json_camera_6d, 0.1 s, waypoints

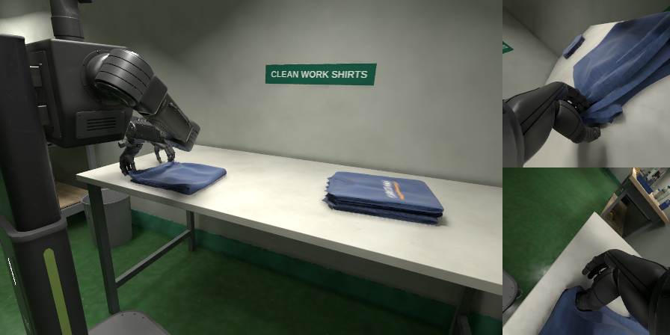R -510 23 1160, 14 97 20, -84 0 54, 39, tips 12 14 104, 18 65 105, 3 66 105, -11 66 102, -24 67 92. L -423 -33 1351, 14 96 24, -94 5 35, 39, tips 13 -13 104, 17 -65 105, 3 -65 105, -11 -66 102, -23 -68 92. Base. Camera 408, 1 -96 -30
{"right": {"position": [-0.510, 0.023, 1.160], "rotation": [-0.527, 0.242, -0.815, -0.839, 0.004, 0.544], "gripper": 0.039, "thumb": [0.012, 0.014, 0.104], "index": [0.018, 0.065, 0.105], "middle": [0.003, 0.066, 0.105], "ring": [-0.011, 0.066, 0.102], "little": [-0.024, 0.067, 0.092]}, "left": {"position": [-0.423, -0.033, 1.351], "rotation": [-0.325, 0.276, -0.905, -0.936, 0.046, 0.350], "gripper": 0.039, "thumb": [0.013, -0.013, 0.104], "index": [0.017, -0.065, 0.105], "middle": [0.003, -0.065, 0.105], "ring": [-0.011, -0.066, 0.102], "little": [-0.023, -0.068, 0.092]}, "base": [0.000, 0.000, 0.000]}

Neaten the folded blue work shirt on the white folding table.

{"right": {"position": [-0.525, 0.011, 1.164], "rotation": [-0.553, 0.238, -0.798, -0.826, -0.038, 0.562], "gripper": 0.039, "thumb": [0.012, 0.013, 0.104], "index": [0.018, 0.065, 0.105], "middle": [0.003, 0.066, 0.105], "ring": [-0.011, 0.066, 0.102], "little": [-0.024, 0.068, 0.092]}, "left": {"position": [-0.437, -0.045, 1.355], "rotation": [-0.325, 0.276, -0.905, -0.936, 0.044, 0.349], "gripper": 0.039, "thumb": [0.013, -0.013, 0.104], "index": [0.017, -0.066, 0.105], "middle": [0.003, -0.066, 0.105], "ring": [-0.011, -0.066, 0.102], "little": [-0.023, -0.068, 0.092]}, "base": [0.000, 0.001, 0.000]}
